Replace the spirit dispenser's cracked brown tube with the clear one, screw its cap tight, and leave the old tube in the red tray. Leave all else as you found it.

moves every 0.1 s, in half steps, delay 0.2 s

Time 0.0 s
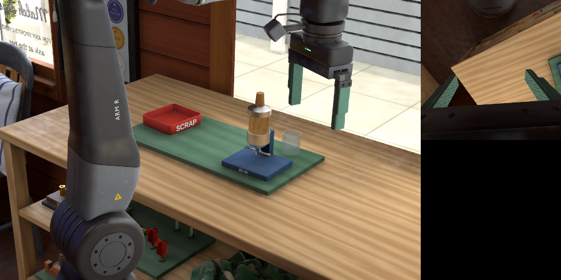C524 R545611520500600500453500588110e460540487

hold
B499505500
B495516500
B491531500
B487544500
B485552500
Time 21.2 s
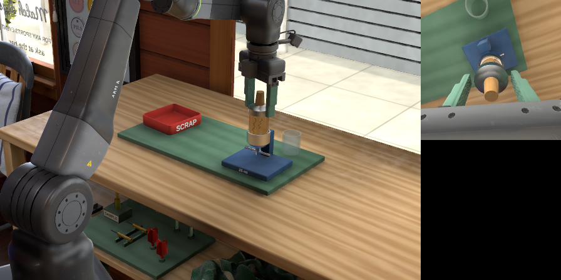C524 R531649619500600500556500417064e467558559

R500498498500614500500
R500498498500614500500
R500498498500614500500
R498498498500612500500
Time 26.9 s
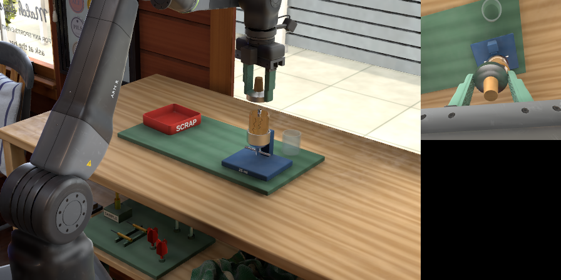C524 R530643624501600500567500425053e467559562

R487570580
R491584566502502498500
R493592552
R495590534502502500500
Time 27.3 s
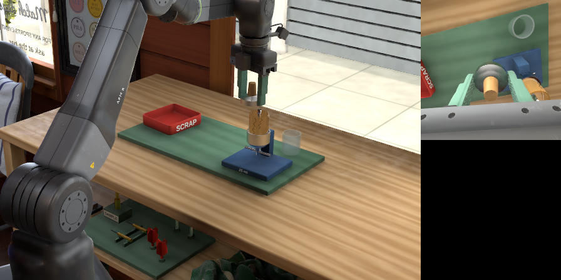C524 R527654644500600499566500425053e470571576

R496582518
R498568506
R498556502
R498540498
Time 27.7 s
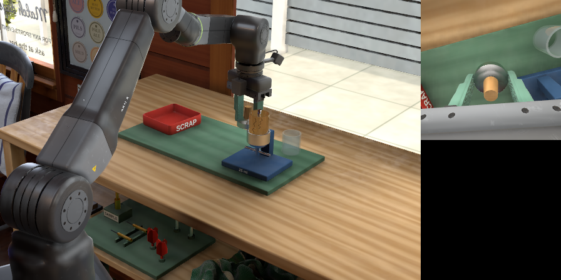C524 R526674653500600500565500424053e472581585

R498526496500500500527
R500512496
hold
hold
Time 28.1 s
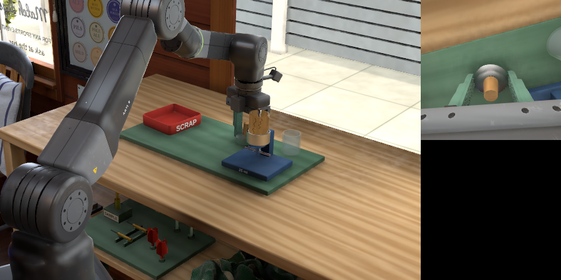C524 R526683653500600500565500424053e473585588

R500500498
hold
hold
hold
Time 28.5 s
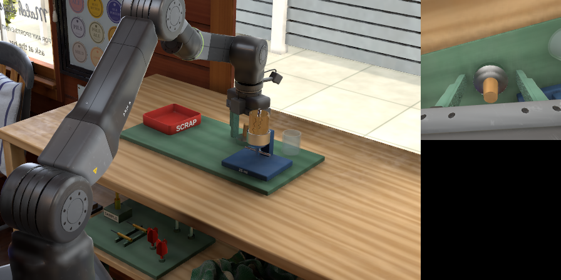C524 R526684653500600500565500424080e474585588

hold
R498470498
R498440496
R500412492500502500500
R502398482
R503394468500502500500
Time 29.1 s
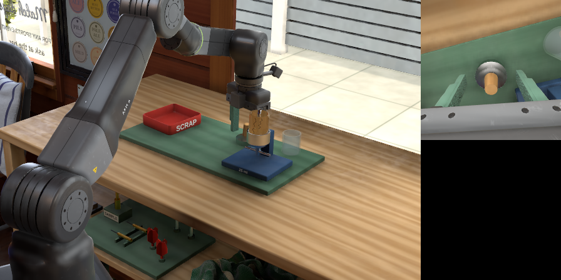C524 R526678653500600500565500424080e473583587

R505398452500502500494
R509408432500502500500
R510420418500502500500
R510440406500502500500
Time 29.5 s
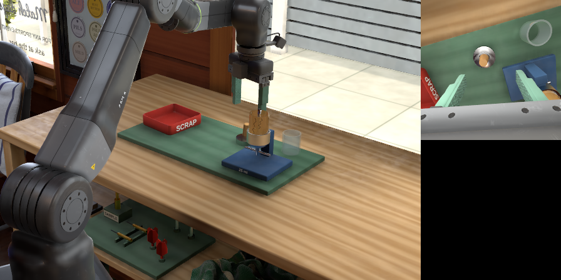C524 R527657647500600500564500423080e470573578

R512460400500502500500
R510482410500502500500
R509498430
R503504460498502500500
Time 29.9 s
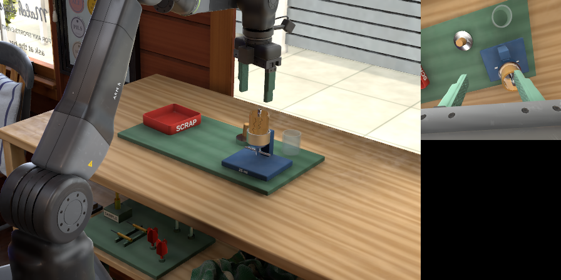C524 R529644629500600500562500422074e467561564

hold
hold
hold
R500518498
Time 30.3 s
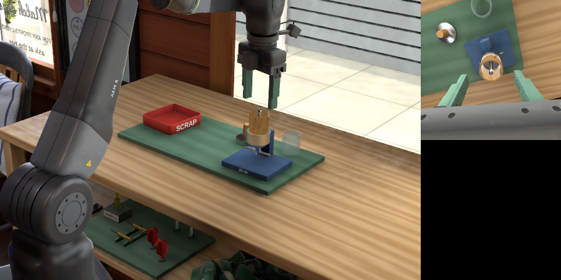C524 R531644619500600500561500421074e466557558

R500538498
R500544498
R500538496
R500532496
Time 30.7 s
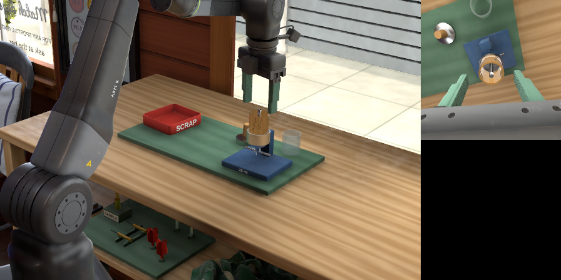C524 R531648619500600500561500421074e467558559

R500524498500500500460
R498510498502500500460
R498502498502500500460
hold
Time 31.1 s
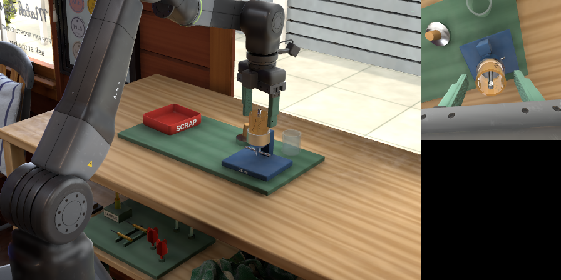C524 R531656619500600499561500421074e469560561

R500498498500500500460
R500498498500500500460
R500498498500500500490
R500498498500500500490
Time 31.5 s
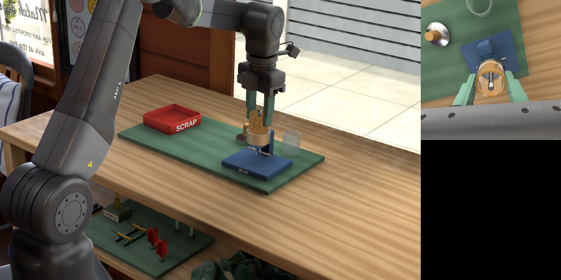C524 R531656619500600500561500421044e469560561

R500498498500500500490
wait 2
R500494498
R500488498
R500484498
R498478498
R498476498
R498480498
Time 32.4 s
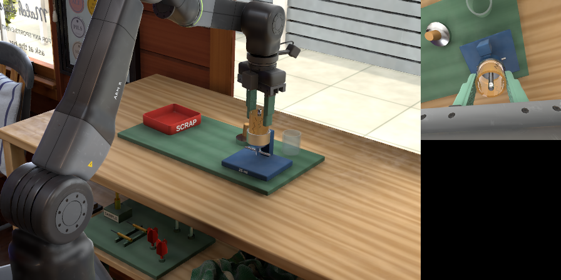C524 R531655619499600500561500421044e469560561

R500490496
hold
hold
R498500498
